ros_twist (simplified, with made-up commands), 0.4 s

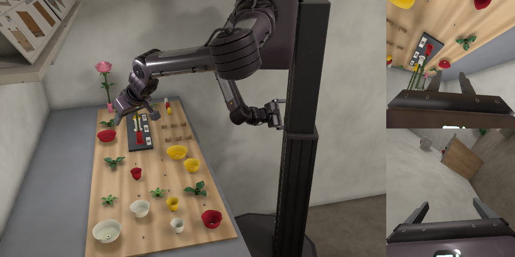R -102 -290 833, -82 -55 -18, -21 57 -79, 110. L 484 264 1053, 52 -37 -77, 57 82 -1, 42. Base. Camera 71 1252 1552, 16 -87 -46, -99 -16 -4

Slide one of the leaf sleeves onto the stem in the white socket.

right_twist: {linear: {x: 0.000, y: 0.000, z: 0.000}, angular: {x: 0.00, y: 0.00, z: 0.00}}
right_gripper: {position: 0.110}
left_twist: {linear: {x: 0.102, y: 0.052, z: -0.073}, angular: {x: 0.34, y: 0.57, z: 0.29}}
left_gripper: {position: 0.042}
cmd_vel: {linear: {x: 0.000, y: 0.000}, angular: {z: 0.000}}
